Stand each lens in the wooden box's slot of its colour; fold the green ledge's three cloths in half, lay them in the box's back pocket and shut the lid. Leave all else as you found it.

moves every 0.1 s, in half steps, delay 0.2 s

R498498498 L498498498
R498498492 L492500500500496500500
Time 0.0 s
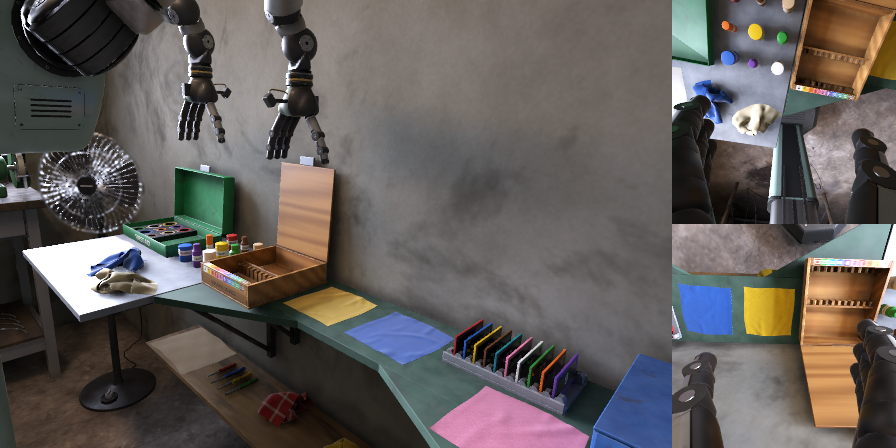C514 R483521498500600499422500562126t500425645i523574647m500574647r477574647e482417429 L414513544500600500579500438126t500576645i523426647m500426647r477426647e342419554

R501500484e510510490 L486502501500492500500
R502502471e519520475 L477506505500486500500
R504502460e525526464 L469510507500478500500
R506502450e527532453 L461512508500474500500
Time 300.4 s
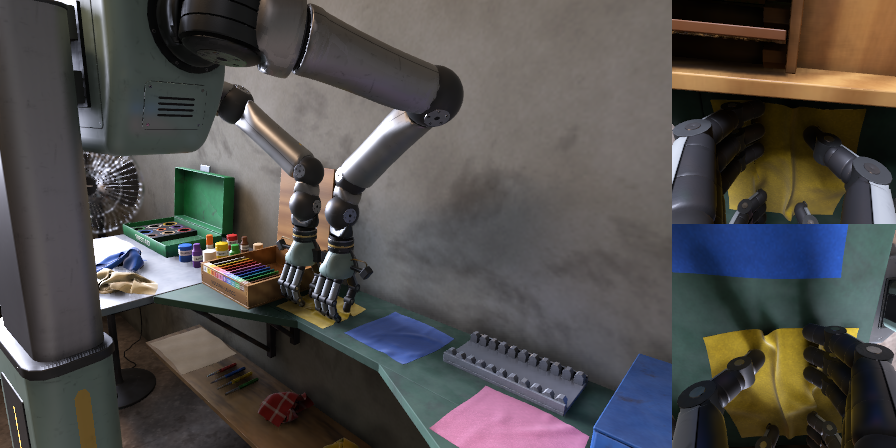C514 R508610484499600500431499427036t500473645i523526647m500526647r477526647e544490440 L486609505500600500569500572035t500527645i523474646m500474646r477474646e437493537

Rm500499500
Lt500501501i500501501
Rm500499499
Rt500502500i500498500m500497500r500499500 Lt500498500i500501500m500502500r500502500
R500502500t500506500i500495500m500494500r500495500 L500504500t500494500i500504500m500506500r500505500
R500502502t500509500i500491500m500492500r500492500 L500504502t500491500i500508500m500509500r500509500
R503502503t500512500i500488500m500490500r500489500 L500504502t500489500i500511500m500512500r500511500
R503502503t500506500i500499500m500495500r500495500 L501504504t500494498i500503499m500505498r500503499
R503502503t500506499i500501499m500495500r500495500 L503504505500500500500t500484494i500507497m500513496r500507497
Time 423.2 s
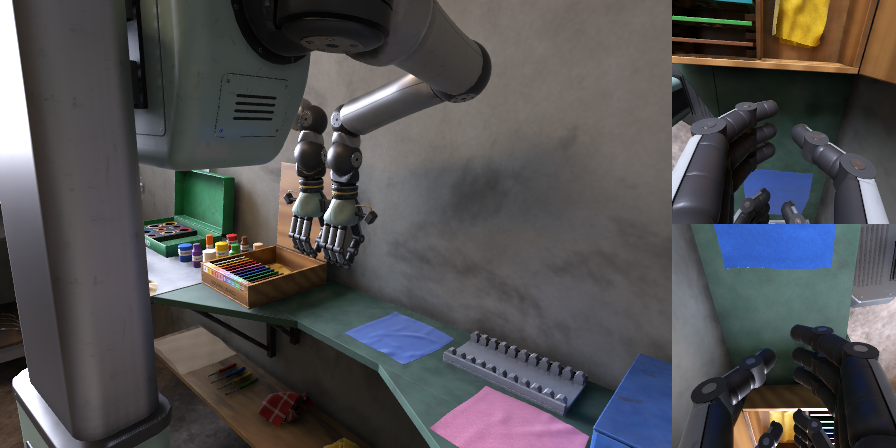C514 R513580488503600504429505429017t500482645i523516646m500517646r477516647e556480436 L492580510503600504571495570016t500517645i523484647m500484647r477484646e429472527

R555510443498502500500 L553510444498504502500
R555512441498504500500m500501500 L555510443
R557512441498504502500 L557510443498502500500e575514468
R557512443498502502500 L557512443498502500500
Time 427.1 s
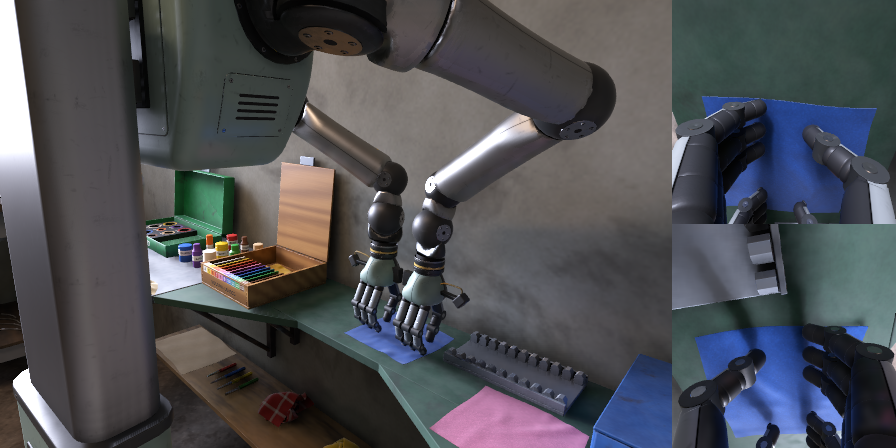C514 R551609450498600499425498434034t500473645i523525646m500525646r477525647e582493400 L531608473498600499576502565034t500527645i523475647m500475647r477475646e475495498

hold
R498500498
R498502498 L498502498
R498504498 L498504498
R498504500 L496504499
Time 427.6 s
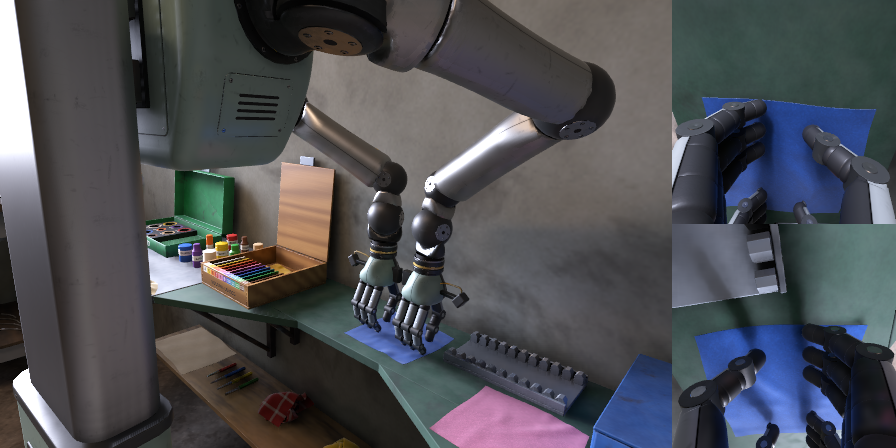C514 R551609450498600499425498434034t500473645i523525646m500525646r477525647e582493400 L531608474498600499576502566034t500527645i523475647m500475647r477475646e475495498

R498504500 L496504499
R498504498
Rt500499500
hold
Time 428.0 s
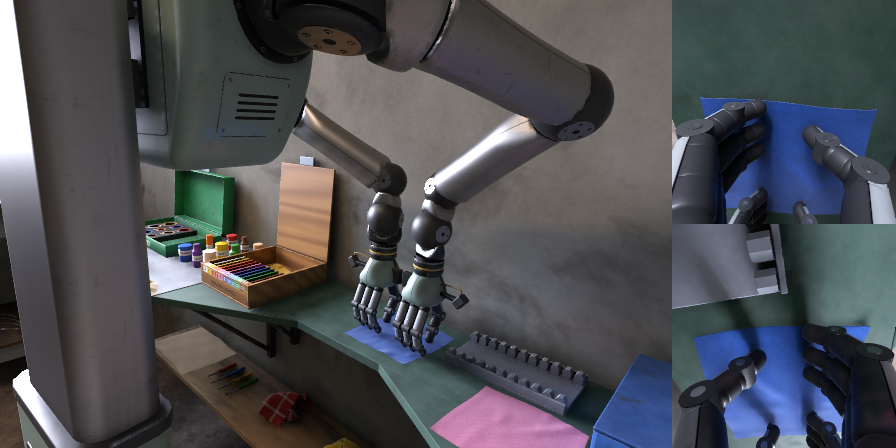C514 R551610450499600500425499434034t500474645i523525646m500525646r477525647e582493400 L531609474499600499575502566034t500527645i523475647m500475647r477475646e475495498

L496504499
Rt500498500
Ri500500501 L496504499
Rt500498501
hold
Ri500500501
Lt500501500
R498504498t500502500i500497500m500497500r500497500 Lt500497500i500504500m500504500r500503500
R495504497t500506500i500493500m500493500r500493500 L493504497t500493500i500507500m500507500r500507500
R493504495t500510500i500490500m500490500r500490500 L491504494t500490500i500510500m500510500r500510500
R492504493t500507500i500487500m500489500r500489500 L488504492t500501500i500511500m500511500r500511500
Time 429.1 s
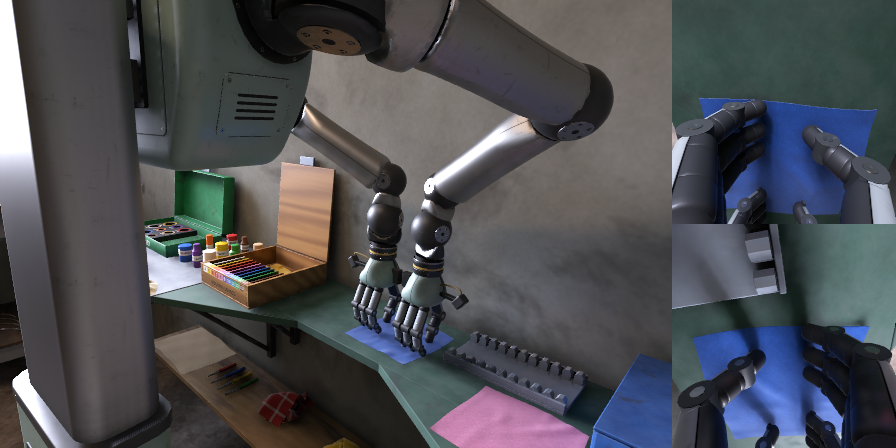C514 R551610450499600499425499434034t500473645i523525647m500525646r477525647e582493400 L531609474499600499575501566033t500526645i523476647m500475647r477475646e475496498

R492504493t500506498i500495498m500498499r500498499 L488506492t500489497i500505499m500504499r500504499
R492504493t500516494i500489496m500493497r500493497 L488506492t500479492i500509497m500508497r500508497
R495504495t500525489i500486494m500489495r500489495 L486504493t500470488i500511495m500510495r500510495
R493500495t500524489i500486496m500488496r500488496 L488502492m500510496
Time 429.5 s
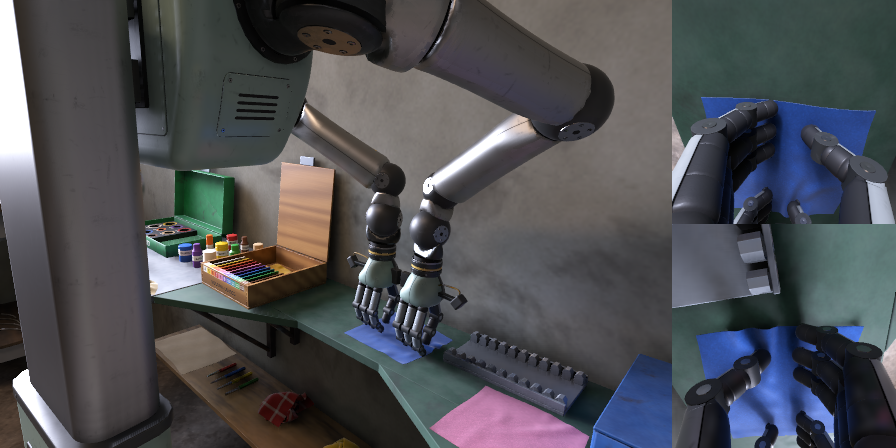C514 R550609449499600499425498434018t500479645i523519647m500515646r477515647e582493400 L530609473499600499575501566022t500526645i523486647m500486647r477486646e475496498

R492500493t500516493 L491500494t500485493i500508497m500508497r500508497
R491500494i500494499m500493499r500494499 L492500493t500492498m500507498r500505499
R493502495t500506498i500498500r500497500 L493502495t500495499i500502500m500508498r500502500
R496504499t500504500i500500501m500493499r500499501 L495504497t500497500i500500501m500507498r500500501
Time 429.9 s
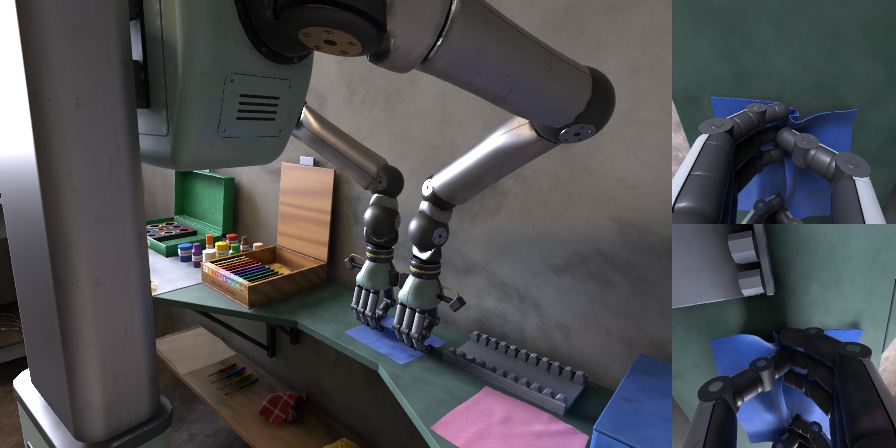C514 R549610449498600499425498434000t500498638i523505642m500510644r477504642e582494399 L528610472498600499576502566000t500502637i523496642m500491644r477495642e474496498

Rt500502500m500494499r500501501 Lt500498501i500499502m500507499r500499502
Rt500501501i500502502m500495500r500502502 Lt500500501i500498502m500505499r500498502
Rt500499501i500502502m500496500r500503502 L496506499t500501502m500504500r500498502
Rt500498502i500503502m500498500r500503502 Lt500503503i500498502r500498502
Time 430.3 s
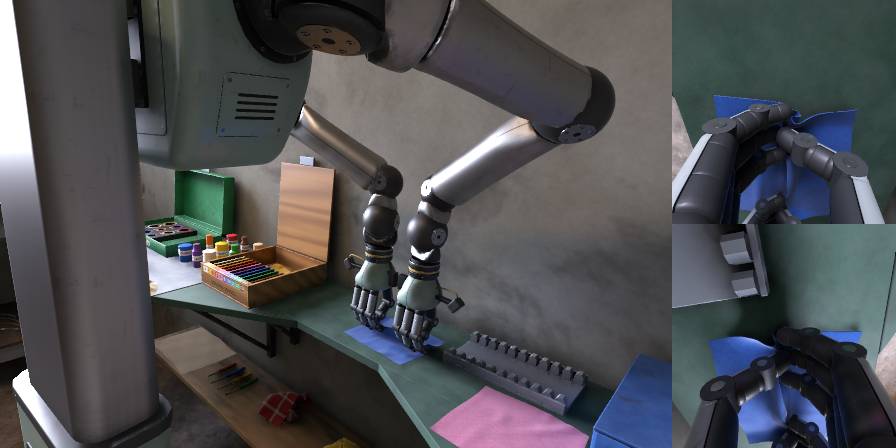C514 R548610448499600499425498434000t500497640i523503643m500509645r477502643e582494399 L528610471498600499575502566000t500502639i523498643m500491645r477496643e474496498

Rt500497502m500498500 Lt500505503i500497501m500502500r500497501
Rt500496503i500503502m500499501r500503502 Lt500505503i500497501r500498501
Rt500496502m500500501 Lt500505503i500498501m500501501r500498501
Rt500496502 Lt500505503i500498501r500498501
Lt500506503m500500501
Rt500496502m500500501 Li500498501
Ri500504502 Lr500498501
R498504500t500495502i500505502m500502501r500504501 L498506500t500505502i500496501m500498501r500496501
R498500500t500490502i500510502m500507501r500509501 L498502500t500510503i500491502m500493502r500492502
R498496500t500486502i500515501m500512501r500514501 L498496498t500514502i500486501m500488501r500487501
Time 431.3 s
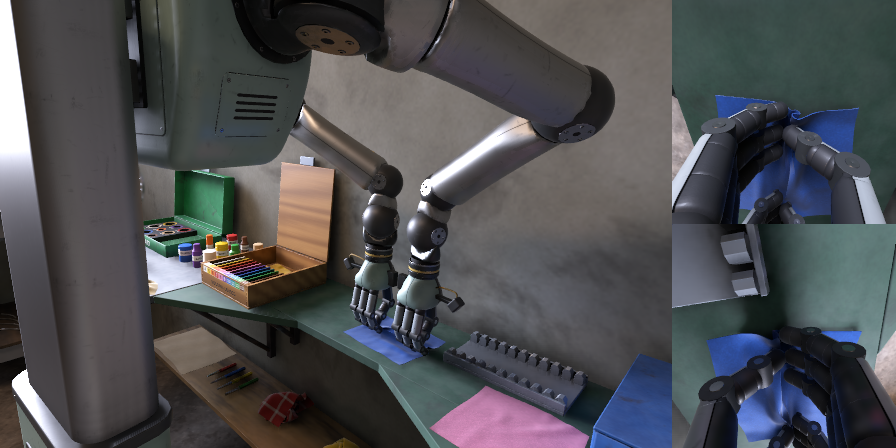C514 R548610448499600499425498434000t500492643i523505645m500508645r477506645e582494399 L528609471498600499576502565000t500508642i523494645m500493645r477493645e474496498

R498492498t500485502i500515501m500513501r500515501 L496492499t500515502i500485501m500486501r500486501
R498486498t500487501i500513500 L498488498t500513501i500488500m500489500
R498484500t500493500i500506500m500505500 L498484500t500507500i500494500
R498484500t500497500r500502500 L498484502t500503500
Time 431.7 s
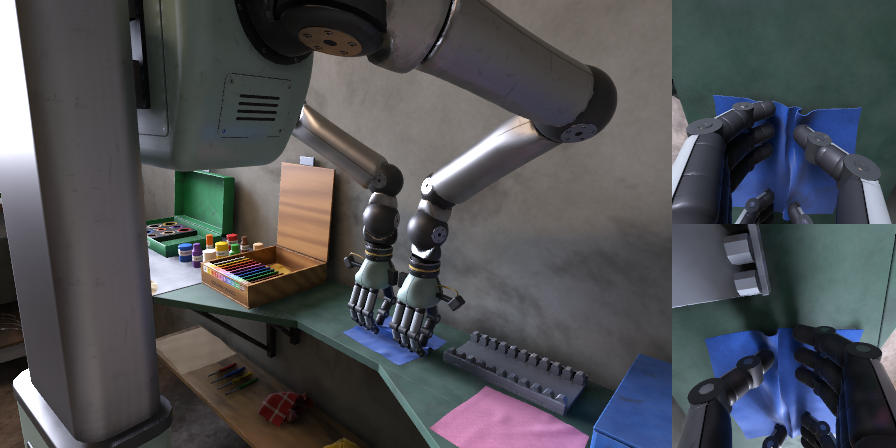C514 R549609448498600499425498434021t500480645i523519646m500519647r477519647e582494399 L528608471498600499576502565021t500520644i523481646m500482646r477481646e474496499

R500488502 L501486504
R501490504 L500490502
R500492502 L500494502
L498496500
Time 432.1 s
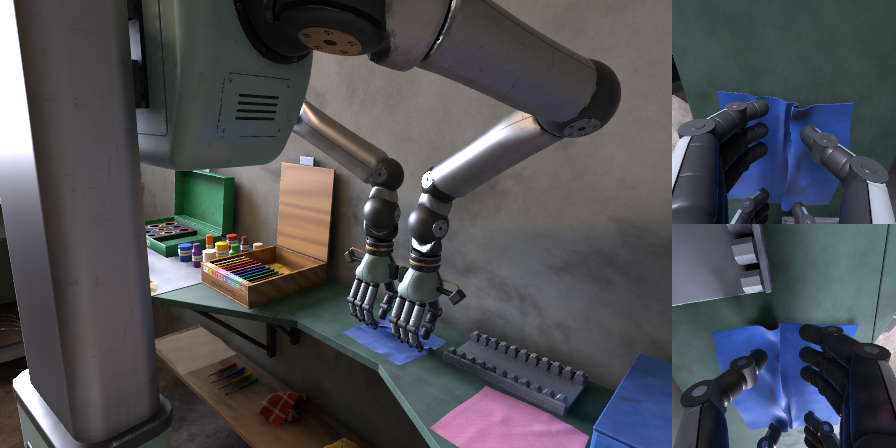C514 R549606448498600499425498434029t500475645i523523646m500522646r477522647e583492398 L528606472498600499576502566029t500524645i523477646m500477646r477477647e474494500

R498498500 L498496500
R498498500
hold
hold
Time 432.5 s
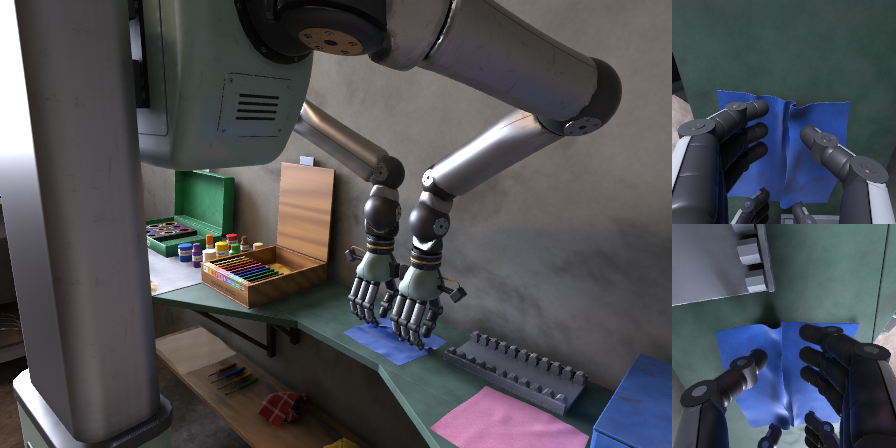C514 R549606449498600499425498434029t500475645i523523646m500522646r477522647e583491398 L529605472498600499576502566030t500524645i523477646m500477646r477477647e474493500

R498500498t500498500i500502501m500503500r500503500 L498502498t500497500i500503500m500503500r500503500
R498502498 L498502498500500498500t500499500i500501500m500501500r500501500
R498504498502500498500i500502500 L498504500t500491498i500504499m500504499r500505499
R496506499 L498506500502500498500t500499500i500502500m500502500r500502500
R495506497 L498506498t500497500
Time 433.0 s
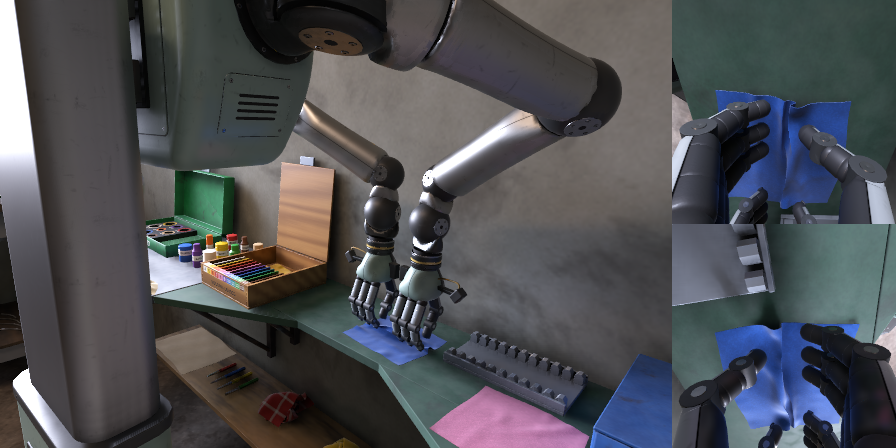C514 R549606449499600499425499434033t500474645i523524647m500524646r477525647e583492398 L529605472499600498576502566027t500523644i523479646m500479646r477479647e474494500

R498506498500502498500 L498506498t500491497i500505499m500505499r500505499
R498506498 L498506500502502498500t500500501i500501500m500501500r500501500
R496506499 L498506500t500496499i500502499m500502499r500503499
R496504499502500498500 L498504500t500504502i500499501m500499501r500498501
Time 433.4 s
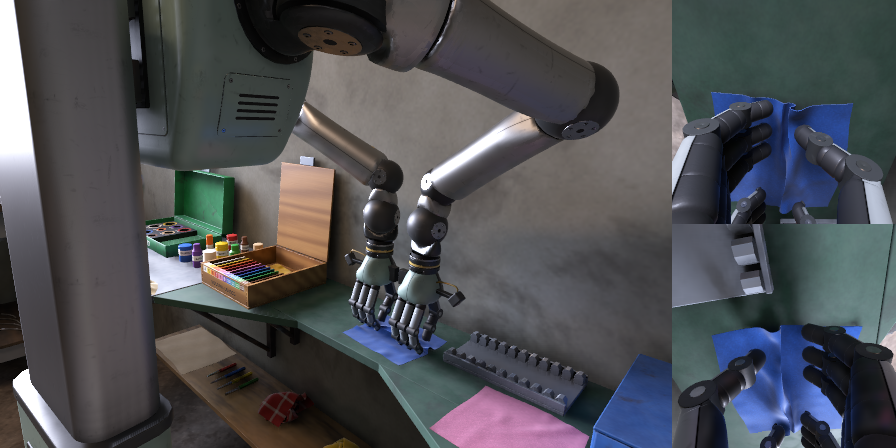C514 R549608449500600500424500435034t500474645i523525646m500525647r477525647e582493399 L529607472500600499576501565017t500517643i523482646m500482646r477483646e474495500

L498502500
R498500498
hold
hold
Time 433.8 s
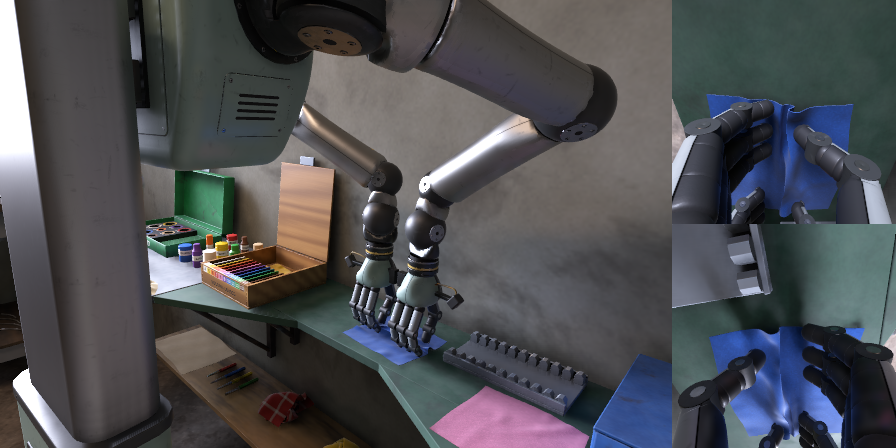C514 R549609448501600500424501435034t500474645i523525646m500525647r477525647e582493399 L529608472500600500576500565020t500519645i523482646m500482647r477482647e473495499

hold
L498500500
R498502498 L498502500
R498504498 L496504499
R496504501 L496504499
R496504501 L498504498
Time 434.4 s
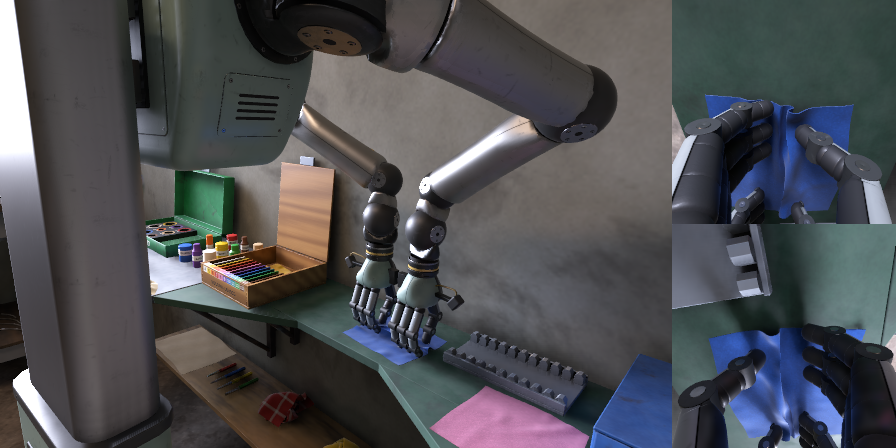C514 R549609448501600500424501435034t500474645i523525646m500525647r477525647e582494399 L529609472500600500576500565021t500520645i523482647m500482647r477481647e474496499

hold
R498504500
Ri500501501
hold
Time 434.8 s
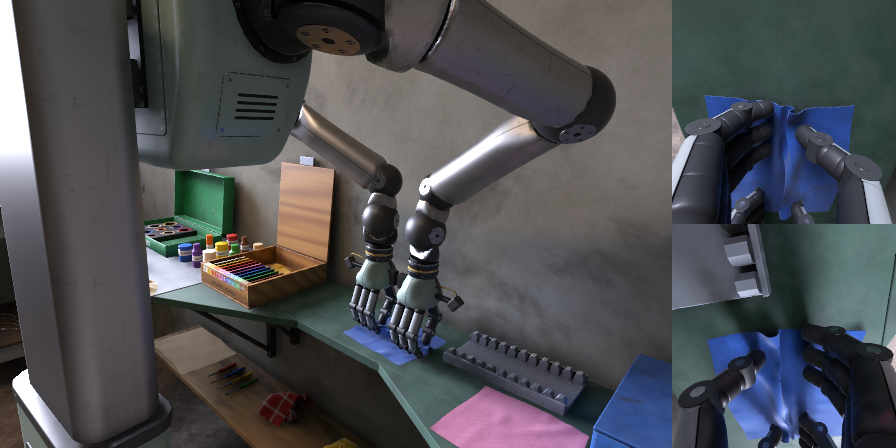C514 R549610448501600500424501435034t500473645i523525646m500525646r477525646e582494399 L529609472501600500576500565021t500520645i523482646m500482647r477481647e474496499

Li500499500
Lt500501500
Rm500501501
hold
Li500499501
Ri500501501
Rt500504500i500497500m500497500r500497500 L498504500t500497500i500502500m500503500r500504500
R500502502t500507500i500493500m500493500r500493500 L500504502t500496500i500504500m500504500
R503502505t500510500i500490500m500490500r500490500 L501504504t500499500i500501500m500501500r500501500
R506504507t500504498i500497499m500497499r500498499 L503504503t500491497i500505499m500505498r500506498
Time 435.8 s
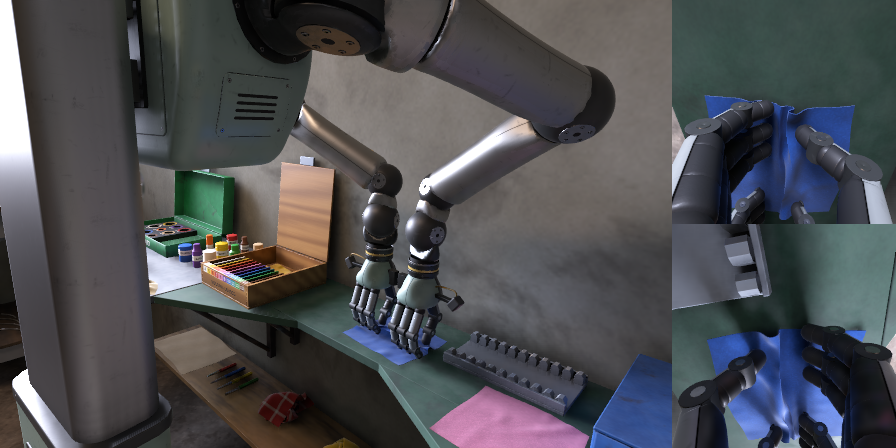C514 R549610448500600500424500435032t500475645i523524647m500524647r477525647e582494399 L529609472500600500576500565020t500520645i523482646m500482647r477482647e474496499

R506504507t500514495i500491497m500490497r500493498 L503504503t500483493i500509497m500509497r500512496
R508504507t500522490i500488496m500483495r500489496 Lt500481491i500510496m500510496r500514495
R506502507t500523490i500487496m500483495r500487496 Lt500487494i500509497m500507498r500509497
R505500505t500516492 Lt500495499r500504500
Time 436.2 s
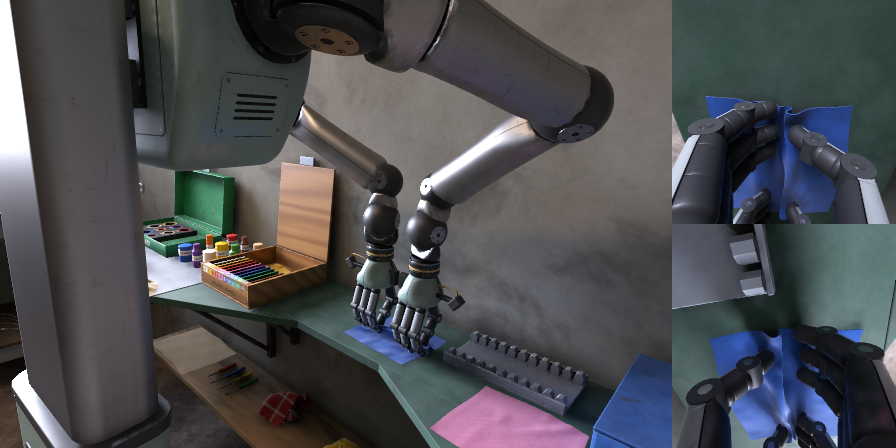C514 R550610449500600500424500435018t500485643i523516645m500521646r477517645e582494399 L530609473500600499576500565003t500510641i523487645m500489645r477488645e474496499

R500498502t500488507i500505503m500506503r500505503 L498500498t500502502i500500501m500501500r500499501
R500500498t500486508 Lt500505504i500498502m500501501r500498502
R498502498t500494504i500504502m500501501r500504502 L498502498t500506504m500500501r500497502
R498504498t500507497i500497499m500497499r500497499 L498504498t500506504i500498502
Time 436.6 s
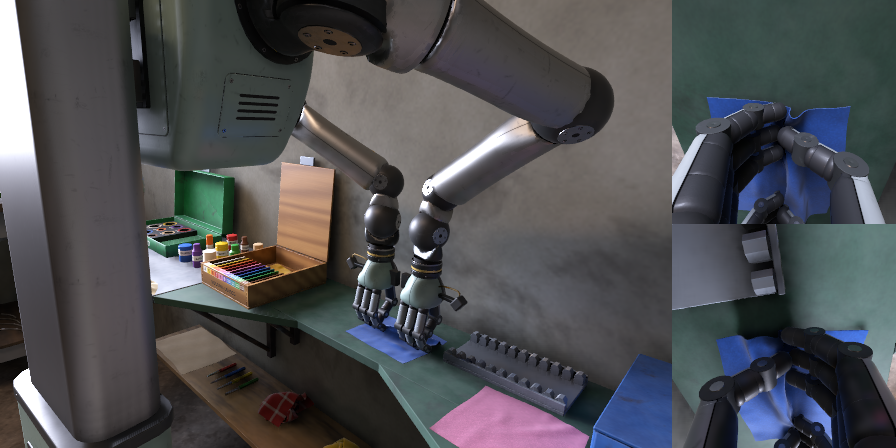C514 R551610450501600500424501435000t500495640i523509644m500512644r477510644e582494400 L530610473500600500576500565000t500504639i523493644m500490644r477493644e474496499

Rt500507498i500498500m500498500r500498500 Lm500499501
R498504498t500502500i500500501m500500501r500500501 Lt500504502r500498501
Rt500497502i500502502
Rt500496502 Lt500504502i500497502
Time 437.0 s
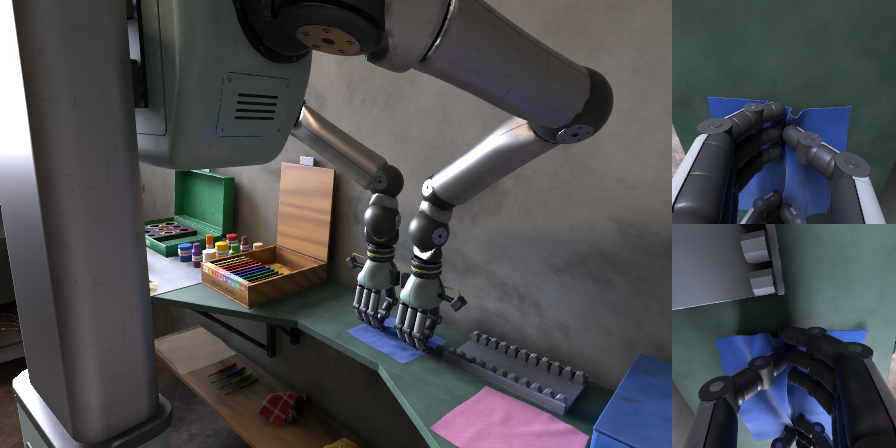C514 R551610450501600500424501435000t500495641i523508644m500511644r477509644e581494400 L530609473500600500576500565000t500508643i523492645m500491645r477492645e474496498

Rm500502501r500502501
Rt500497502 Lm500498502r500497502
Rt500497502i500503502m500502502 Lt500504502
Rt500496502i500504502m500503502r500503502 L498504498t500505502i500496502
R498500498t500491502i500507502m500506502r500506502 L498500498t500508501i500492501m500494501r500493501
R497494497500502502500t500487502i500511502m500509502r500510502 L498496498t500512501i500488501m500490501r500489501
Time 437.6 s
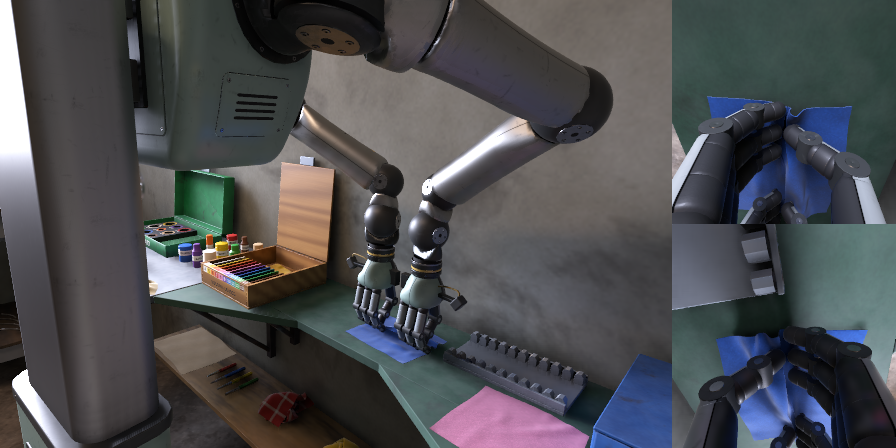C514 R551610450501600500424501435001t500492643i523509645m500511645r477510645e581494400 L530609473500600500576500565001t500509643i523492645m500491646r477492645e474496498

R495488497498502502500t500487501i500511501m500509501r500510501 L496488499t500512501i500488501m500489501r500488501
R493482497i500509500m500507500r500508500 L495482497t500511501i500490501m500491501
R491480498i500504500r500504500 L496480499500500502500t500505500i500495500
R495484497 L496484501t500502500i500498500m500498500
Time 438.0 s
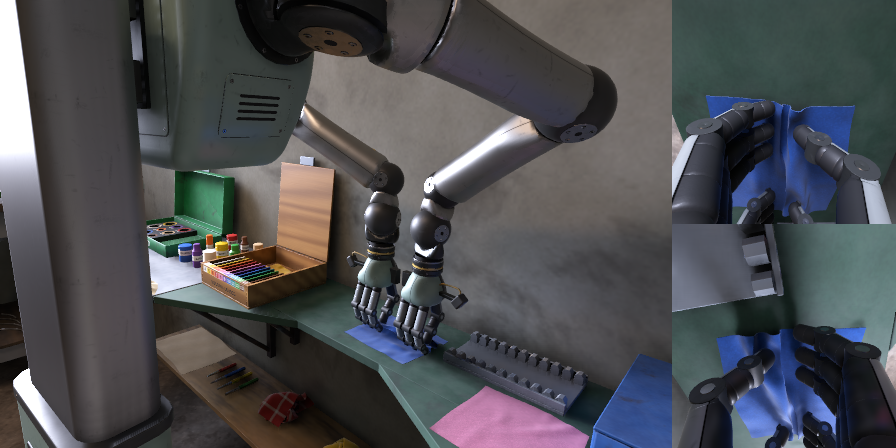C514 R551609450500600500424500436021t500481645i523519647m500519647r477519647e582494399 L530608473500600500576500565020t500520644i523481646m500482647r477482647e474495499

R498488498 L500488498
R498492500498500502500 L498492498
Li500501500
hold
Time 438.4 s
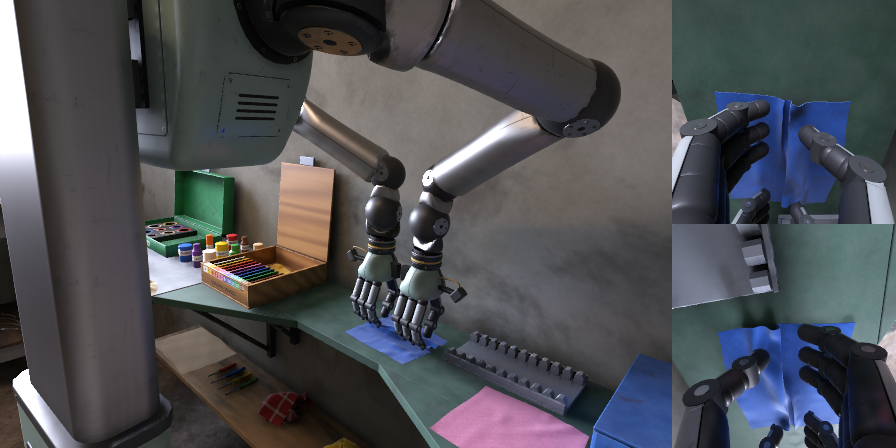C514 R550606449500600500424499435027t500477645i523521647m500522646r477521647e583492398 L530605473499600500576500565027t500523645i523478647m500479647r477479647e474494500

hold
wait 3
R496500499
hold
hold
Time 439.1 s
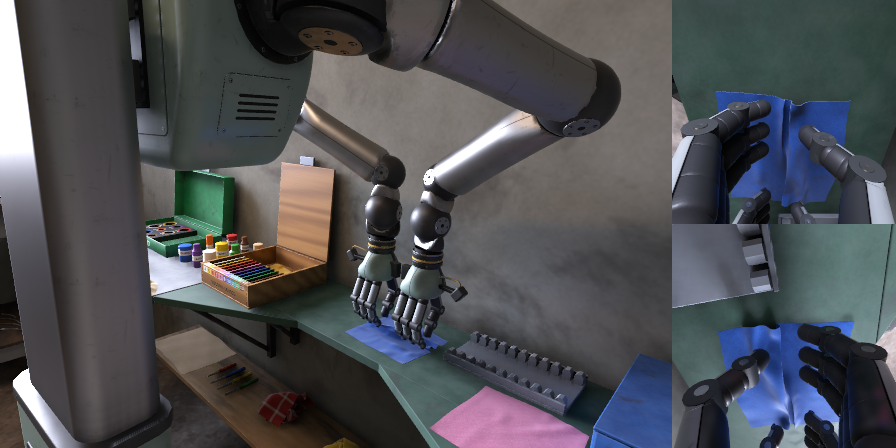C514 R550605450499600499424498436027t500477645i523521647m500522646r477521647e583492399 L530605473499600500576501565027t500523645i523479647m500479647r477479647e474493500

hold
Rt500496500i500504500m500503500r500504500 Lt500504500i500496500m500496500r500496500
Rt500493500i500507500m500507500r500507500 Lt500507500i500492500m500493500r500493500
Rt500490500i500510500m500510500r500510500 Lt500510500i500489500m500490500r500490500
Rt500488500i500511500m500511500r500511500 Lt500512500i500488500m500489500r500489500
Rt500487500i500512500m500512500r500512500 Lt500512500i500488500m500488500r500488500
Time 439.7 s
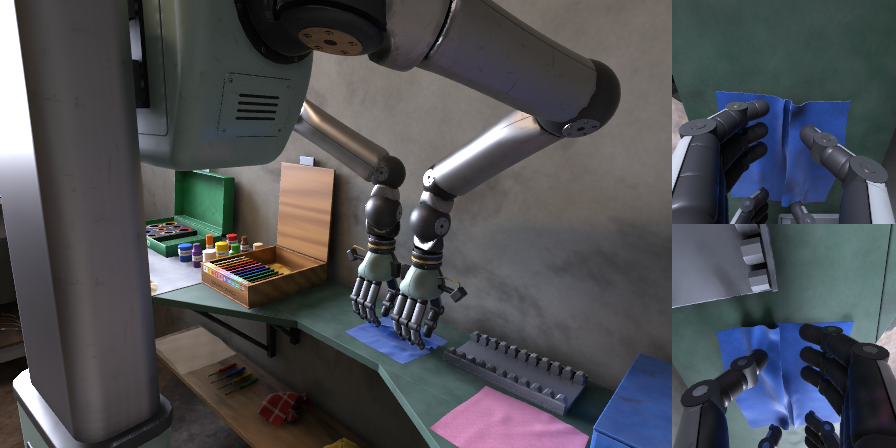C514 R550606449499600499424498436032t500475645i523524647m500524646r477524647e583492399 L530605473499600500576501565032t500525645i523476647m500476647r477476647e474493500

Rt500487500i500512500m500512500r500512500 Lt500513500i500488500m500488500r500488500
Rt500487500i500512500m500512500r500512500 Lt500513500i500488500m500488500r500488500
Rt500487500i500512500m500512500r500512500 Lt500513500i500488500m500488500r500488500
Rt500487500i500512500m500512500r500512500 Lt500513500i500488500m500488500r500488500
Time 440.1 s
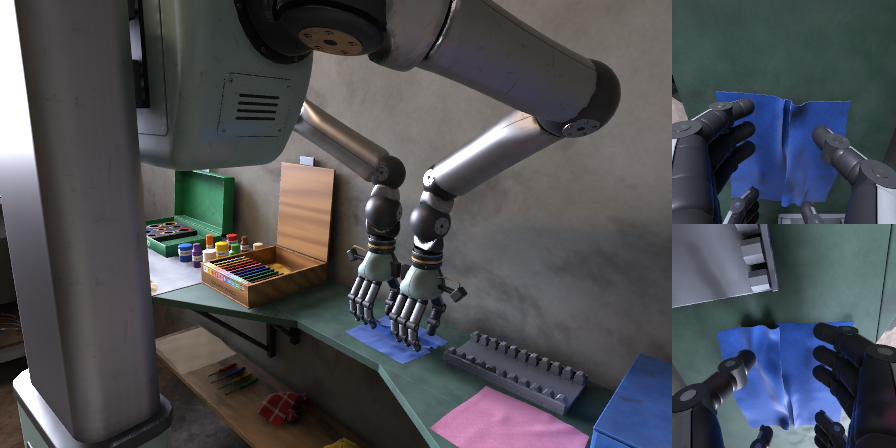C514 R550606450499600499424498436058t500462645i523537647m500537647r477537647e583492399 L530605473499600500576501565057t500538645i523463647m500463647r477463647e474493500

Rm500509500
hold
hold
hold
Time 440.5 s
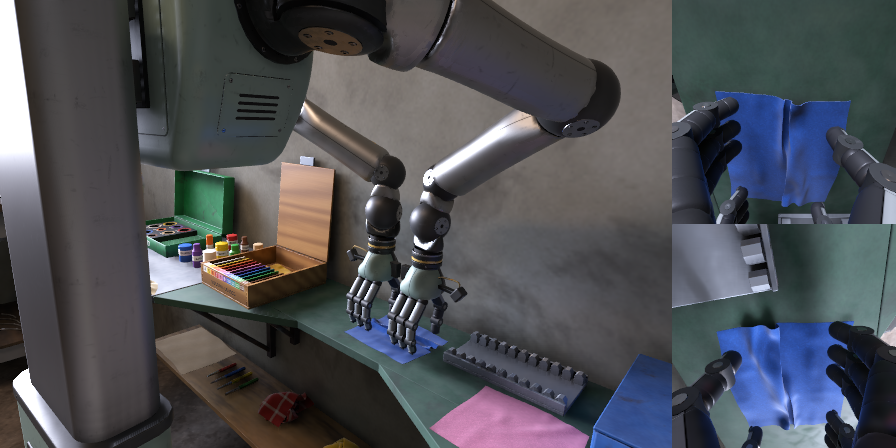C514 R550606450499600499424498436084t500449645i523550647m500551647r477550647e583492399 L530605473499600500576501565084t500551645i523449647m500450647r477450647e474493500

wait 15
L498500500
R498500498
R498502498 L498502498
R498504498 L498504498
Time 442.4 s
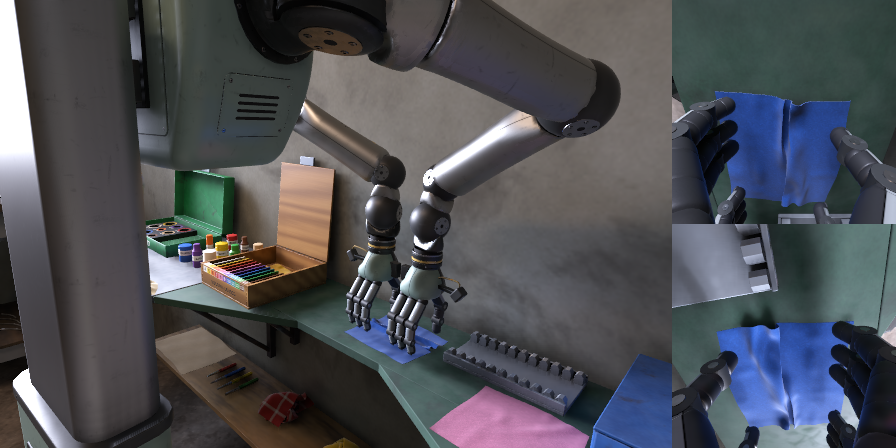C514 R550606449499600499424498436089t500446645i523552647m500553647r477552647e583492399 L530605473499600500576501565088t500554645i523447647m500448647r477448647e474493500

R498504500502500498500 L496506501498502500500
R496506501 L496506501
R496506499 L496506501
R498504498 L498506498
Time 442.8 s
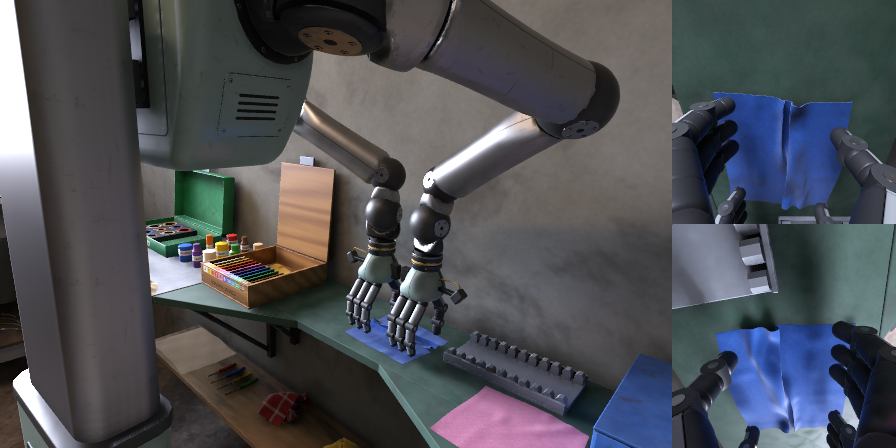C514 R550607449499600499424499436089t500446645i523552647m500553647r477552647e582493399 L530606473499600499577501564088t500554645i523447647m500448647r477448647e474494499

R498504498 L498504498
L498502498
hold
L498500500
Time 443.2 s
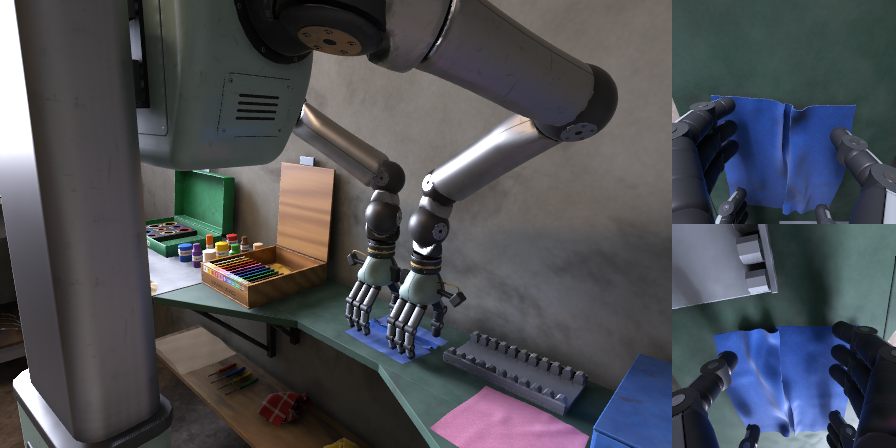C514 R550608449500600500424499436089t500446645i523552647m500553647r477552647e582493399 L530608473499600499577502564088t500554645i523447647m500448647r477448647e474495499

hold
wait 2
R498500500 L498500498
R498504500 L498502498
R498504498 L496504499
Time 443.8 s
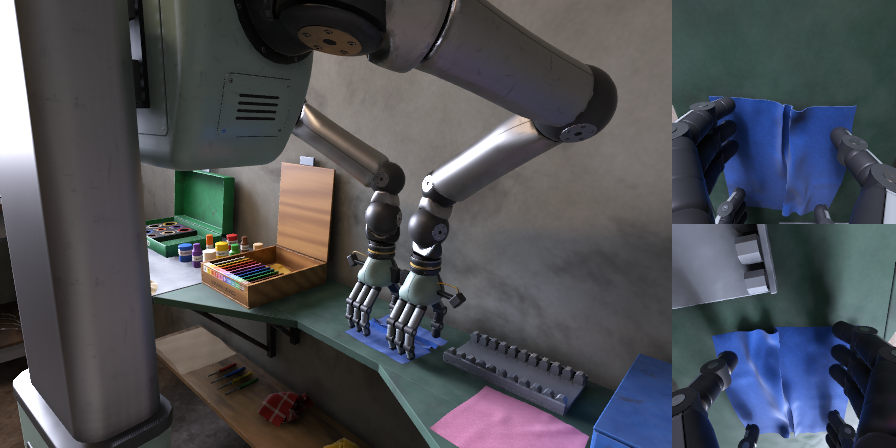C514 R550608449500600500424499436089t500446645i523552647m500553647r477552647e582494399 L530608473499600499577501564088t500554645i523447647m500448647r477448647e474495499

R498504498 L496504499
R498504498 L498504500
R496504501 L498506500
R496506501i500501500 Lt500501500
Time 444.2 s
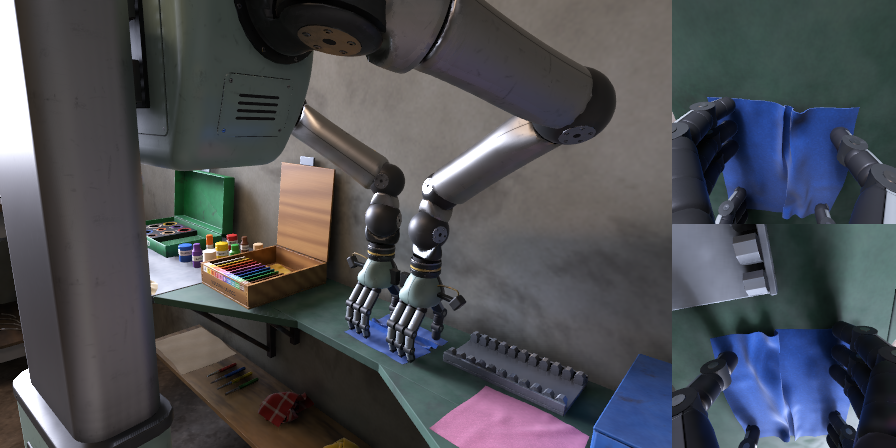C514 R550610449500600500424499436089t500446645i523552647m500553647r477552647e582494399 L530609473499600499577501564088t500554645i523447647m500448647r477448647e474496498

Rr500501500
Lt500502500r500500499
R498504498 L496504499m500499499
Rr500502500
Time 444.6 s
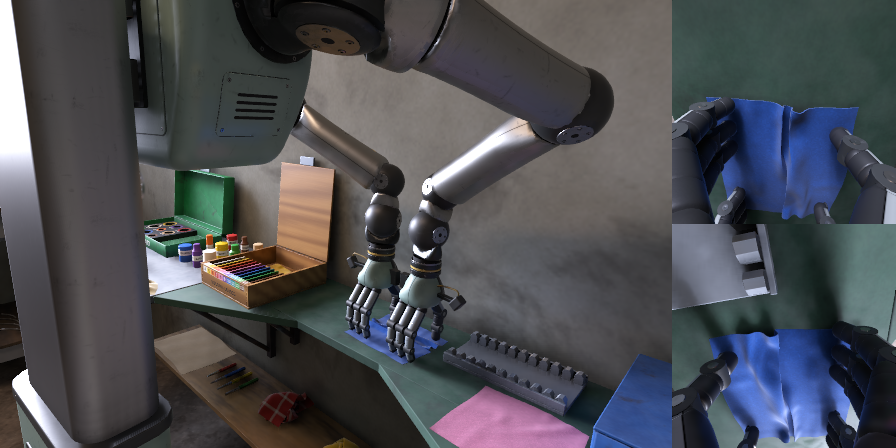C514 R550610449499600499424499435089t500446645i523552647m500553647r477552647e581494399 L530609473500600499577501564088t500554645i523447647m500447647r477448647e474496498

Rt500499500i500502500
Lt500502500
hold
Lm500500501
Rt500495500i500505500m500504500r500505499 Lt500505501i500497500m500498501r500497501
Rt500491500i500510500m500508500r500510499 Lt500510500i500492500m500494501r500493501
Rt500486499i500515499m500513499r500515499 Lt500515499i500487499m500491500r500490500
Rt500486499i500520499m500518499r500512500 Lt500518498i500486499m500489499r500489499
Rt500482497m500518498r500509500 Lt500522496i500489499m500487499r500489499
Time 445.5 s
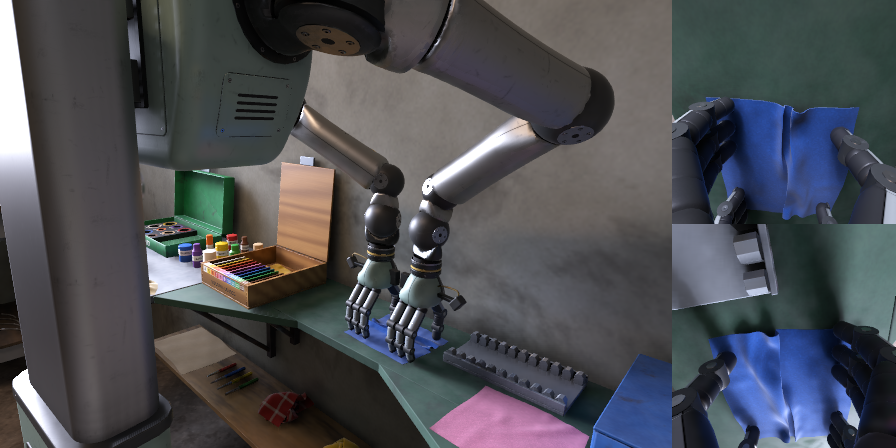C514 R550610449499600499424499435093t500443645i523554647m500554647r477556646e582494399 L530609473500600500577501564093t500555645i523445647m500445647r477445647e474496498

Rt500487498i500506500m500520497r500505501 Lt500516497i500493500m500488499r500491500
R498502500t500492499i500499501m500515497 Lt500509499m500493500
R498502500m500506499 Lm500498500
R496504499t500501501m500494502r500501500 L496504499t500501500
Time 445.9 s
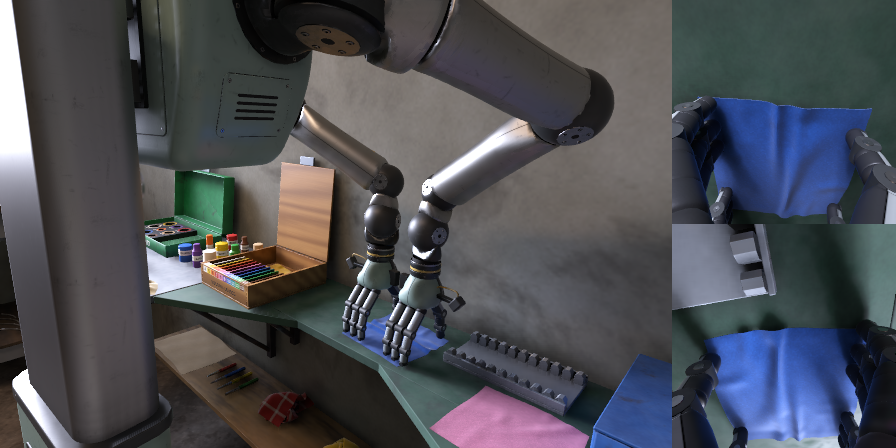C514 R550610449500600500424499435126t500427644i523573646m500573646r477569646e581495399 L530609473500600499577501564124t500572644i523430646m500430646r477431646e474496498

Rt500503501m500490503 Lt500499501m500501500r500499500
Rm500492502 Lt500498501
Rt500504502
Rt500504502m500497501r500502500 Lt500497502m500502501
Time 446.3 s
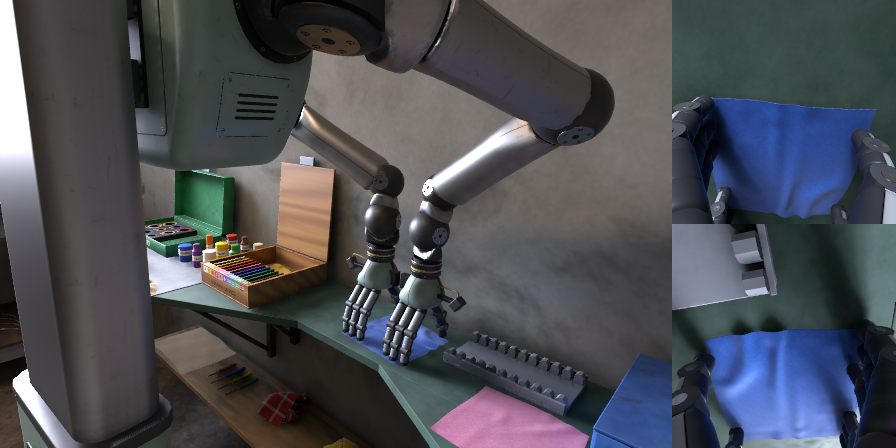C514 R550610449499600499424499435126t500424644i523572646m500575646r477570647e581495399 L530610473500600499577501564126t500575644i523429646m500428646r477430647e474496498

Ri500498500m500497500 L496504499t500497502
Rt500505502m500497501 Lt500496502
Rm500497500r500502499
Rm500497501 L496504499
Rt500505502i500501500
L496504499t500496502m500502501
Rt500506502
hold
Lt500496501m500503500
hold
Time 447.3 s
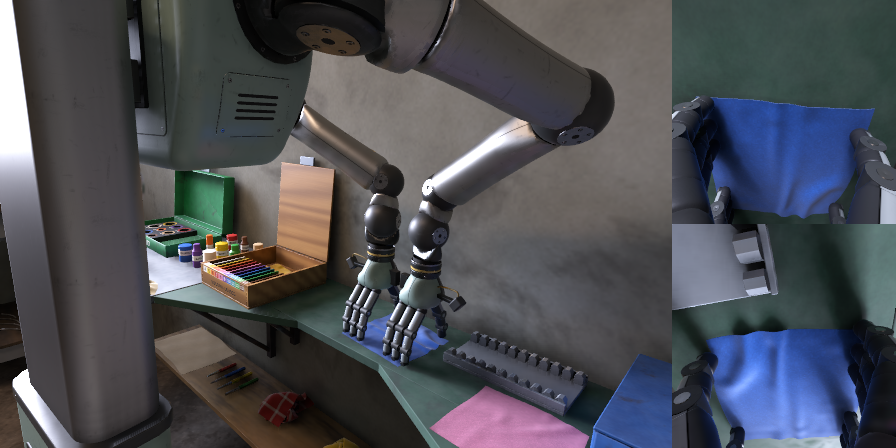C514 R550610450500600500424500436126t500426645i523571646m500571646r477571646e581495399 L530609473500600500577500564126t500574645i523429646m500429647r477429647e474496498

hold
Lt500496501
R495502497t500506501r500500499 L496502499t500495501
R495498497r500500499 L496496499m500500501
R496492499r500501500 L495492497r500501500
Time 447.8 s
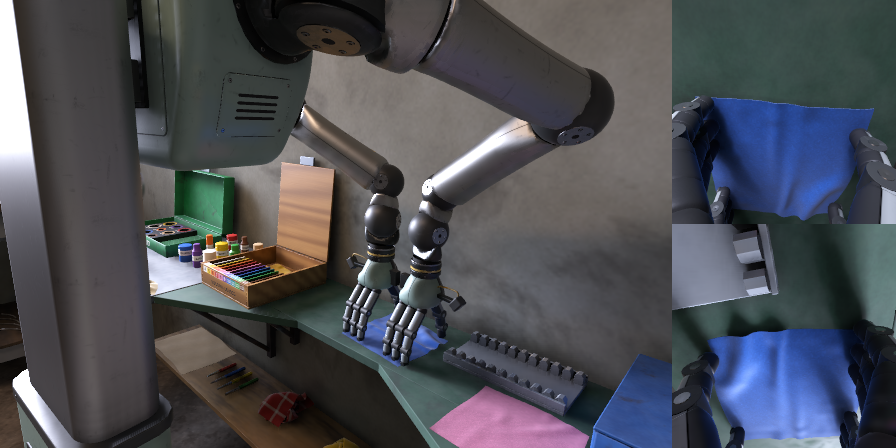C514 R550610450500600500424500435126t500427645i523571646m500571646r477571646e581495399 L530609473500600500577500564125t500573645i523429646m500431647r477429647e474496498

R498486498t500503501m500498501r500500501 L495488497t500497501m500499500
R498486498t500499500m500501500 L496488499t500501500
R498492498t500496499 Lt500503500
L498496500m500499500
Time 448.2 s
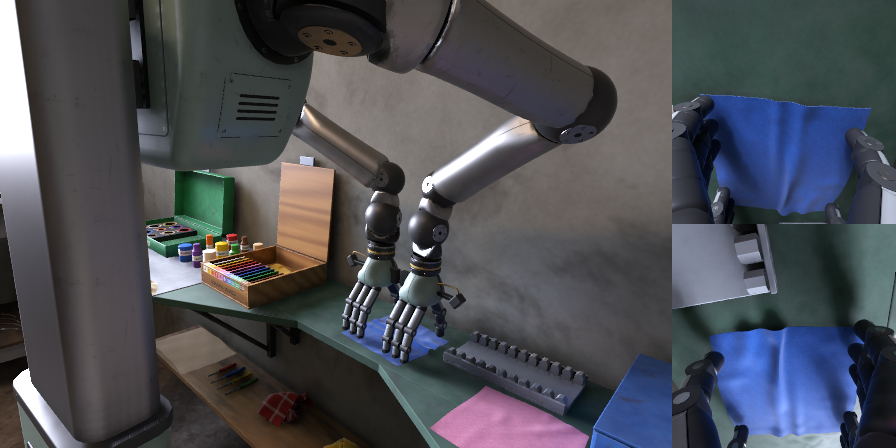C514 R550608449500600500424500436119t500432646i523571646m500569647r477572646e582494399 L530608473499600499577501564121t500569646i523429646m500430647r477430647e474495499

hold
Lm500499500
Rt500503500i500496500m500498500r500497500 Lt500497500i500505501m500503500r500503500
Rt500507500i500492500m500494500r500493500 Lt500493500i500508501m500507500r500507500
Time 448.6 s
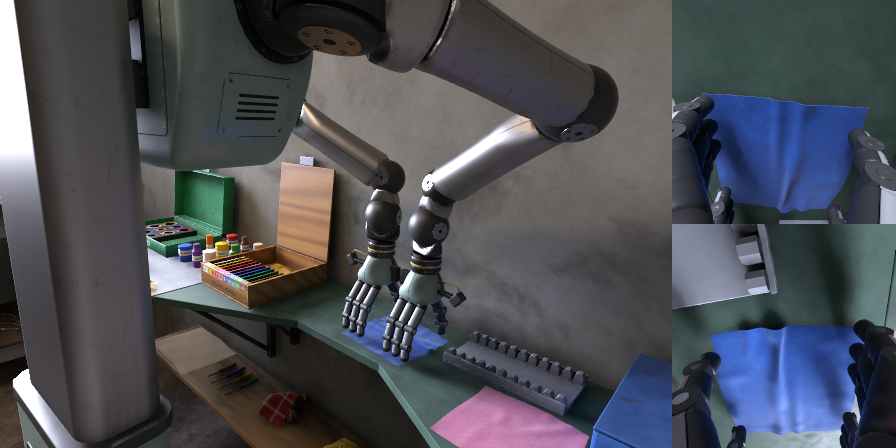C514 R550608449500600500424499436124t500429645i523571646m500570647r477571647e582493399 L530607473499600499577501564125t500572645i523429646m500429647r477430647e474495499

Rt500510500i500490500m500491500r500491500 Lt500490500i500511501m500510500r500510500
Rt500510500i500489500m500490500r500490500 Lt500490500i500511500m500511500r500511500
Rt500508500i500489500m500490500r500489500 Lt500492499i500511499m500511499r500511499
Rt500506500i500489500m500490500r500489500 Lt500494499i500510499m500510499r500511499
Rt500505500i500489500m500490500r500489500 Lt500495499i500510500m500511500r500511500
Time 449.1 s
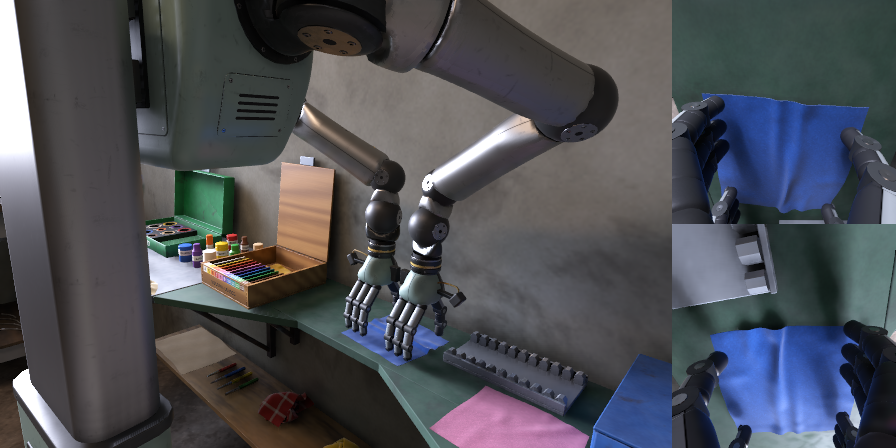C514 R550608449500600500424499436106t500438645i523561647m500561647r477562647e582493399 L530607473499600499577501564106t500563646i523440647m500439647r477440647e474495499

Rt500506499i500488500m500490499r500489499 Lt500494499i500510500m500511500r500511500
Rt500507499i500488500m500490499r500489499 Lt500492499i500512500m500512500r500512500
Rt500508500i500495500m500489500r500490500 Lt500491500i500505500m500505500r500505500
Rt500509500i500495500m500495500r500495500 Lt500490500i500505500m500505500r500505500
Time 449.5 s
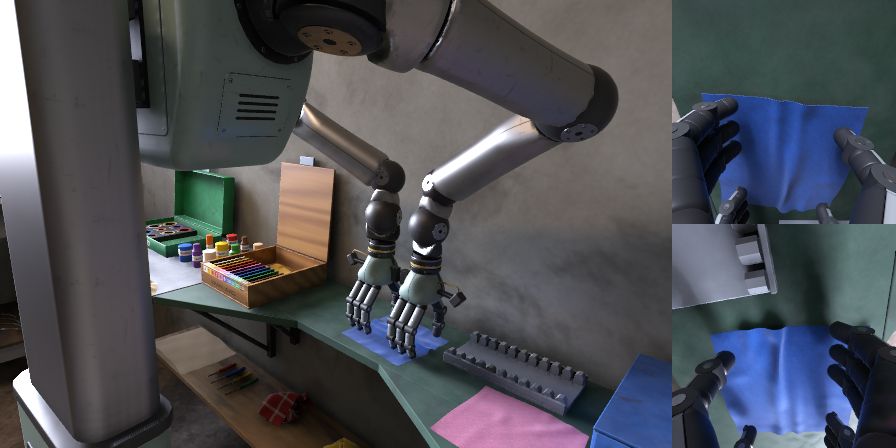C514 R550608449500600500424499436088t500444645i523548647m500549647r477549647e582493399 L530607473499600499577501564087t500557645i523452647m500452647r477453646e474495499

Rt500509500i500497500m500495500r500496500 Lt500490500i500504500m500504500r500503500
Rt500510500r500498500 Lt500490500
Rt500503500i500497500m500496500r500496500 Lt500496500i500504500m500504500r500504500
Rt500498500i500499500m500499500r500499500 Lt500500501i500501500m500501500r500501500
